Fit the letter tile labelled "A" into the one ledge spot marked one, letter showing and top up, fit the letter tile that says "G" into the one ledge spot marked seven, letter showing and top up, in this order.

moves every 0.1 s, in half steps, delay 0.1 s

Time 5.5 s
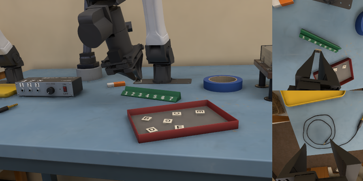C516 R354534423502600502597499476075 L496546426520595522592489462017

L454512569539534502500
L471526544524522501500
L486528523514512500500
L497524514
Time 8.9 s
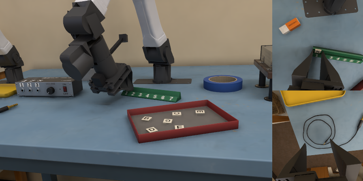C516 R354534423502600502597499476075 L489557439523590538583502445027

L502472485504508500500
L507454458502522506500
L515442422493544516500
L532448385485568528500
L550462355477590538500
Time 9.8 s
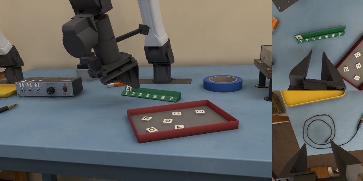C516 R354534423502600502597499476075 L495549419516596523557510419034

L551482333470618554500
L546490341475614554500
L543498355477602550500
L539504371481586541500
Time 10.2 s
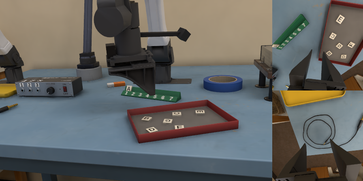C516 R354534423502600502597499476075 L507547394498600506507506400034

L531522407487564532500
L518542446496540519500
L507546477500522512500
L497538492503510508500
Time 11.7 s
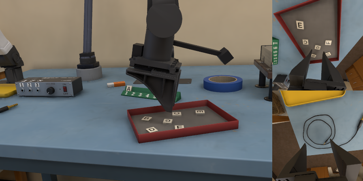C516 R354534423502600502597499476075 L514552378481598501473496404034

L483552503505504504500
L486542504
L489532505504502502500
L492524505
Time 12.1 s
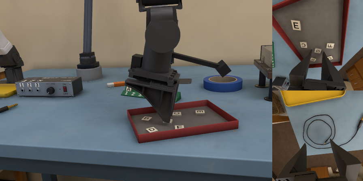C516 R354534423502600502597499476075 L513558378480598503473497404034

hold
hold
hold
L493518507504502502482
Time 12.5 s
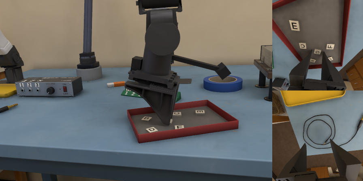C516 R354534423502600502597499476075 L513559378480598502473497404034

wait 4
L493518507506502501496
hold
hold
L497496502502488503500
L501476494499474503500
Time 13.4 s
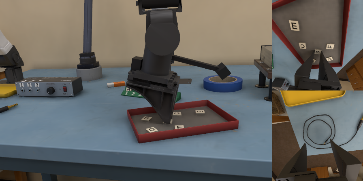C516 R354534423502600502597499476075 L513559378480598502473497404019

L503466489496456505500
L500462481493438507500
L500470486492412505500
L505480492493384504500
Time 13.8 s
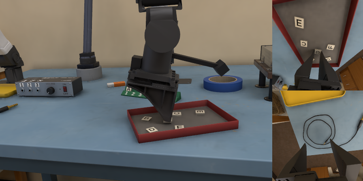C516 R354534423502600502597499476075 L514557378480598500489497401019

L505484492493368504500
L507488496493358504500
L508492497494356506500
L510492496494356506500
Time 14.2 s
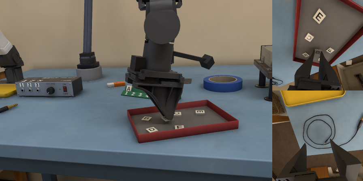C516 R354534423502600502597499476075 L514556378482598488541497409019

L508488495493356507500
L507488493492356505500
L505488492492360505500
L505490492492368505500
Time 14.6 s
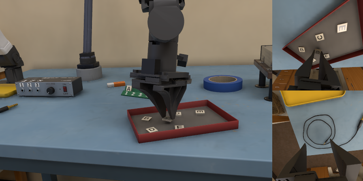C516 R354534423502600502597499476075 L514557378490597479586498448019

L506504494495390503500
L508518497498416501500
L508524502500448500500
L508528505503472498500
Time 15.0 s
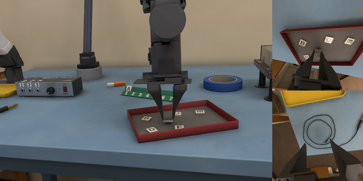C516 R354534423502600502597499476075 L514557377499597476600499493019

L507528507
L507524507503494498500
hold
hold
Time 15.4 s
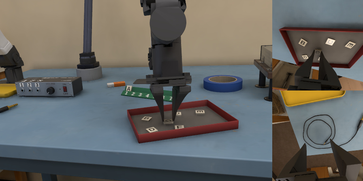C516 R354534423502600502597499476075 L514558377500597476600499500019

L508518505503496498515
hold
hold
hold
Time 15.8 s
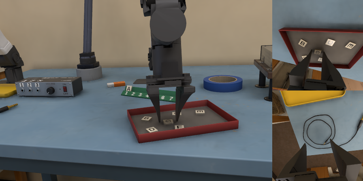C516 R354534423502600502597499476075 L514559378500597476600499500034

L505512504503500501500
L502488499498514501500
L497462492492534505500
L495458492486558509500
L492460491481580514500
L492460491476600518500
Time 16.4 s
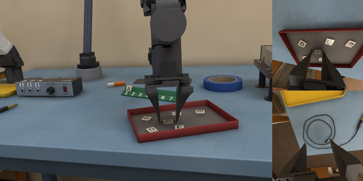C516 R354534423502600502597499476075 L514558378497597475600500490034

L491468496474614519500
L489472502476622518500
L487474506476626518500
L486482511477626519500
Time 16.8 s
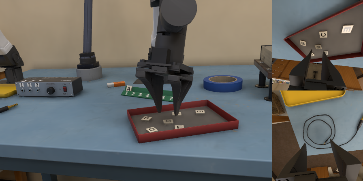C516 R354534423502600502597499476075 L514553377479594472586504450034

L486488516481624522500
L489488512479622523500
L489486505479616523500
L491492501482602521500
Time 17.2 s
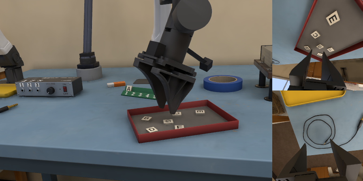C516 R354534423502600502597499476075 L514552378459589481548504412034

L493498504487584517500
L495500503490564514500
L497504502492544510500
L497510502495526508500
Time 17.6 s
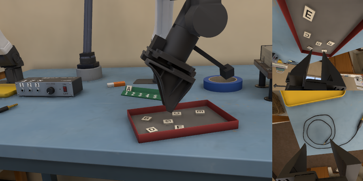C516 R354534423502600502597499476075 L514551378449586494509498400034

L498518504502514506500
L499520503503506505500
hold
hold
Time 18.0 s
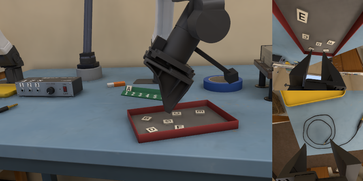C516 R354534423502600502597499476075 L513552378447585498499496400034

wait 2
L508520497502498499500
L515532498502494496500
L517542497503494493500
L517550501
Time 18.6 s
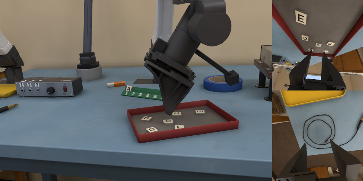C516 R354534423502600502597499476075 L514553377447585497498496400034

L515548505
L513542506507496496500
L511532507
hold
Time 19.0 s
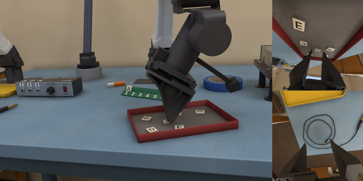C516 R354534423502600502597499476075 L515557378448586498499497400034

hold
L508520509506496498500
L508520509506496498480
hold
L507518507
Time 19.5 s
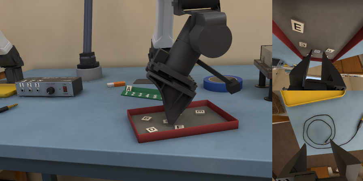C516 R354534423502600502597499476075 L515558378448586497499497400032

hold
hold
L507518507506496498496
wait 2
L511480510506494494500
L514446515508488490500
L517428534516474476500
